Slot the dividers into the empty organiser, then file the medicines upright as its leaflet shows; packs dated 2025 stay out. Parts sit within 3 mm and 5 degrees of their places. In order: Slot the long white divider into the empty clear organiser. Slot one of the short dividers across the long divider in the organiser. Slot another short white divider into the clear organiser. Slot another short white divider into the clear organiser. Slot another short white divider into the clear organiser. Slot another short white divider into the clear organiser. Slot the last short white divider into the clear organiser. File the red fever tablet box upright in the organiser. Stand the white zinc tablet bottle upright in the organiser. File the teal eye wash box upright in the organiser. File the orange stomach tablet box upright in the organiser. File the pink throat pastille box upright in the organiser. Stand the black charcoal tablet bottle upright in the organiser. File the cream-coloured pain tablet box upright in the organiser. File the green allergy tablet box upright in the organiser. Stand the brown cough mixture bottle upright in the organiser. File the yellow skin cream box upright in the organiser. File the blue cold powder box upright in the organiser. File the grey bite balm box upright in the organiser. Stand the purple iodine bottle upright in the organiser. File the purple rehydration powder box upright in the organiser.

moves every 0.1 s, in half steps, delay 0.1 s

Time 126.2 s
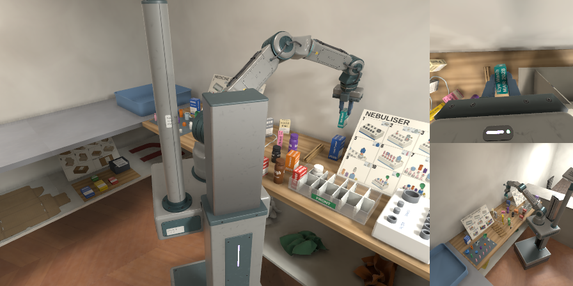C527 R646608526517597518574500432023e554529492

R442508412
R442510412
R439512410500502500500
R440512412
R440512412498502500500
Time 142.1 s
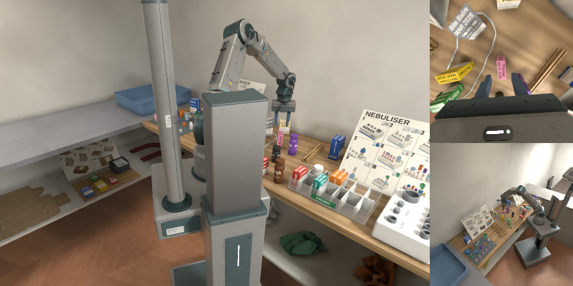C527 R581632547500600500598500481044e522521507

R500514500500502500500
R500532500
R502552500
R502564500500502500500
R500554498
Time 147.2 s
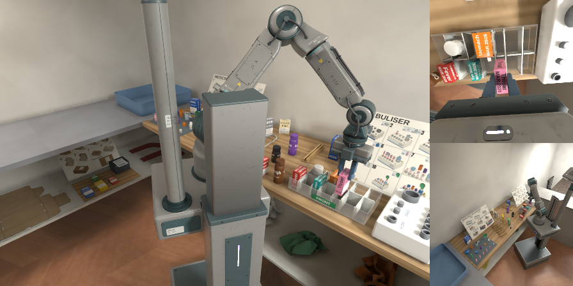C527 R608630431500600500569500428023e552512465

hold
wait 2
R502508502500502500500
R502520504
R502532502
R500540500
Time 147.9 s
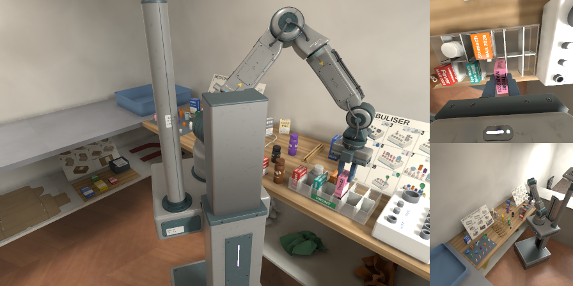C527 R609633432500600500569500427023e554513466

R500548500e530528503
R500552500
R500542500
R500524500
R500510500
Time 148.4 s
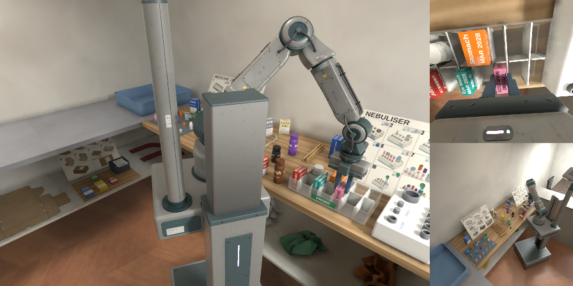C527 R609645432500600500569500427023e561519466

R500504500
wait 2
R500504500500500500513
hold
R500502500
hold
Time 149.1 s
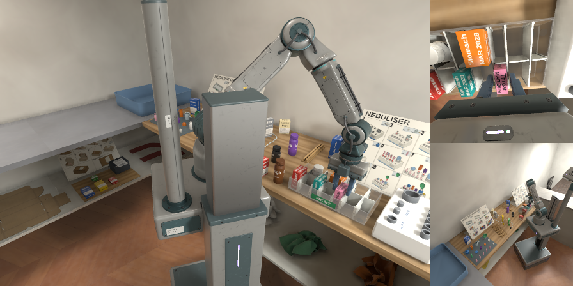C527 R609646432500600500569500427036e562520465

R498490500
R500478502
R497456508
R490430517
R478424539
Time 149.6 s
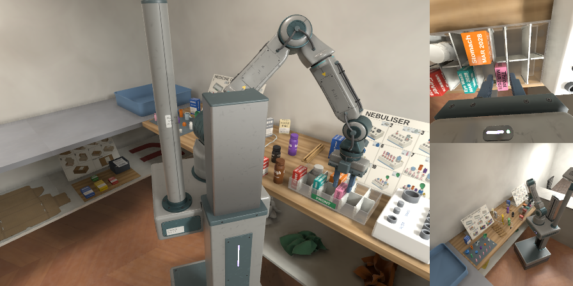C527 R609641432500600500569500427036e559517466

R469436562
R461460581500498500519
R452482592e436476538
R451496596
R451504598
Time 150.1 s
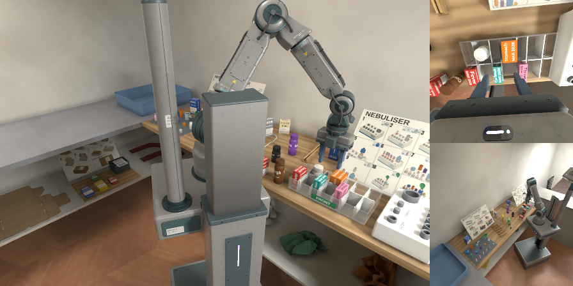C527 R599627450501600500569500428055e540507473

R451508598
R449508598
R449508598
R451508598
R451508598
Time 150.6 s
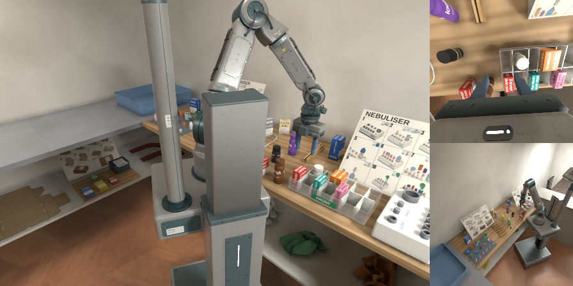C527 R586628477500600500569499428055e526504482

R449508598e454508538
R451508596e456510537
R452508592e459510533
R461504577e467508526
R474498553e476506515
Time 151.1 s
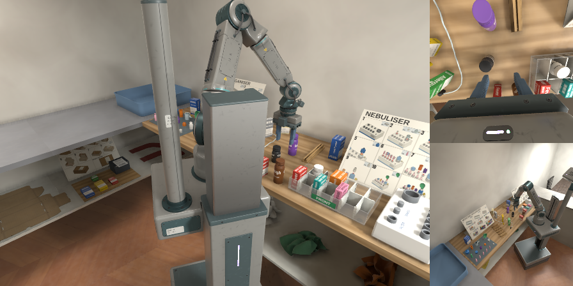C527 R572630502500600499569499428055e514506491

R487496528e487502508
R495500511502498502500
R498504504
R500504500500500500500
R500502498
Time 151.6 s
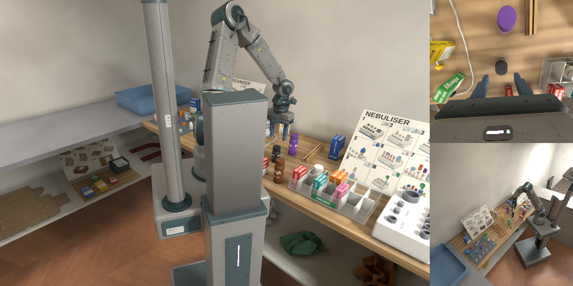C527 R568631510500600500570500428055e511507494

hold
hold
hold
R500514500
R500532500
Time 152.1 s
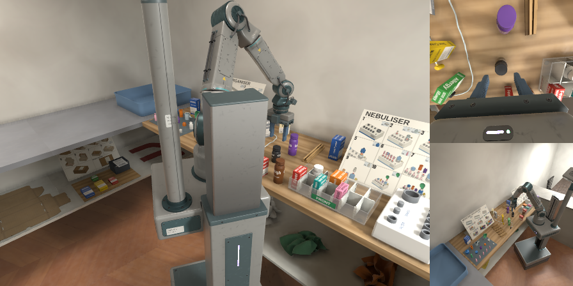C527 R568631510500600500570500428055e511507494

R500554500
R500564500
R500554500
R500536500
R500518500
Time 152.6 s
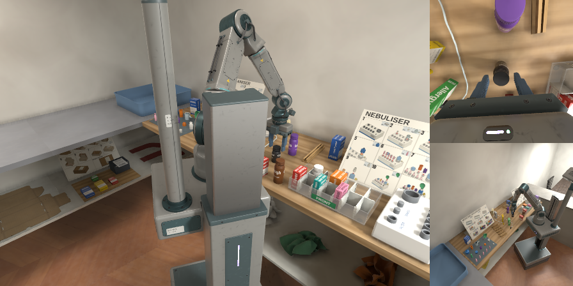C527 R568645510500600500570500428055e518514500

R500508500
hold
hold
R500498500500500500475
hold
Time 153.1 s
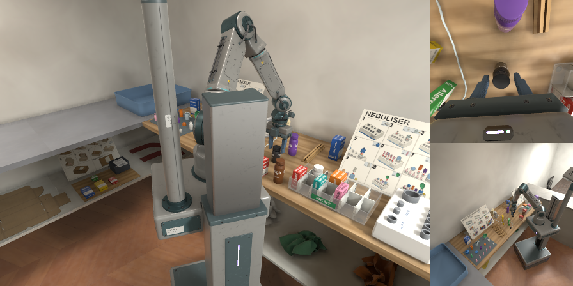C527 R568647510500600500570500428055e520515501

hold
hold
R500498500
R500486500500500500495
R500470500
R500446496
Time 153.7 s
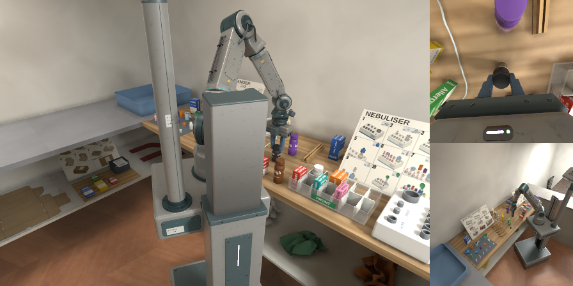C527 R568644510500600500570500428035e519514501

R505428491
R519422474
R535428456e489470457
R551444438e508480463
R558458427
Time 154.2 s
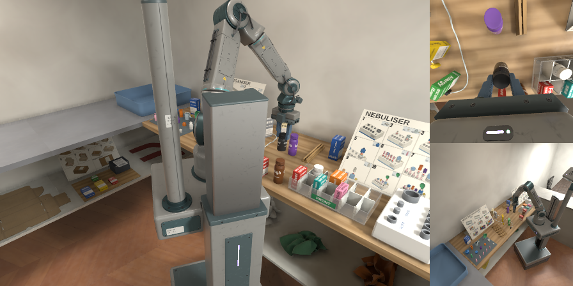C527 R574626503500600500570500428035e513505491

R564470422
R563476420
R563478420
R563478418
R565478418
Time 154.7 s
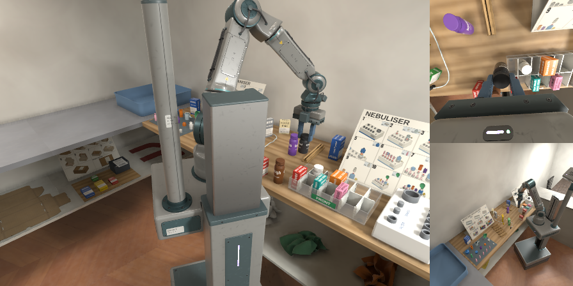C527 R591618482500600500570500428035e522503482

R565480418
R565486418e551516488
R565492418
R565502420
R563512420
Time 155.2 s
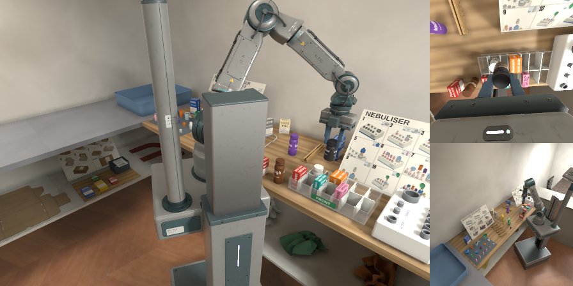C527 R609615460500600500570500428035e536506477

R561524420
R560532425
R554542431
R546548442
R530540464
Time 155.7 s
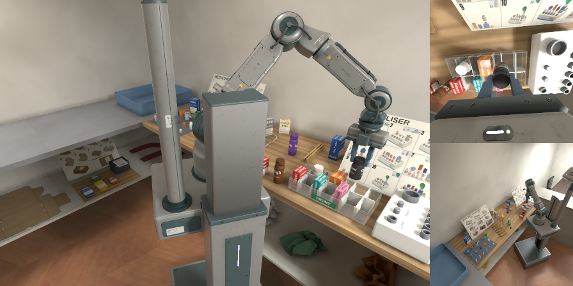C527 R625623440499600500570501428035e555516471

R514526482
R503512494
R500506500
R498504502
hold
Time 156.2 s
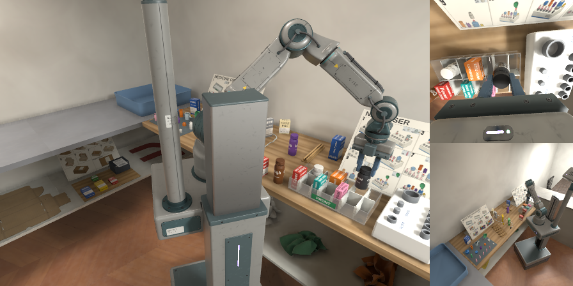C527 R628629436500600500570500428035e562521468

R500502500
R500500500
hold
hold
hold
R500510500
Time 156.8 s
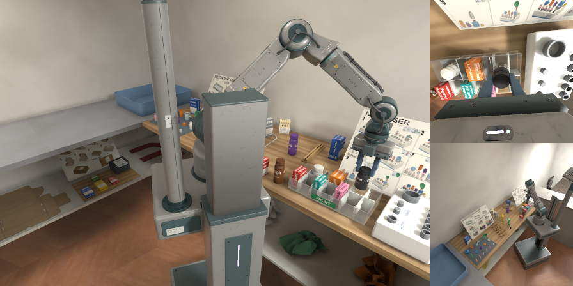C527 R628629436500600500570500428035e562521468

R498522500e511514509
R498532498e515520508
R500538500498500500500e516520502
R500548500e522524499
R500552500e524526499
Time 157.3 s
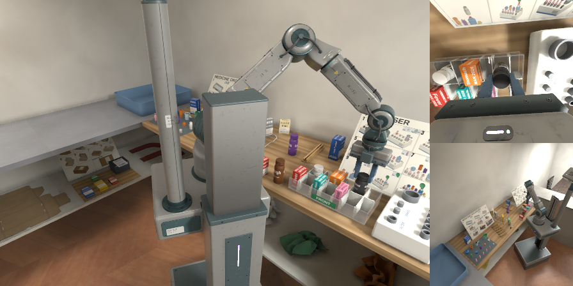C527 R628637436500600499570500428035e565525470

R500542500e518522498
R500524500e512514499
R500510500
R500504500
hold
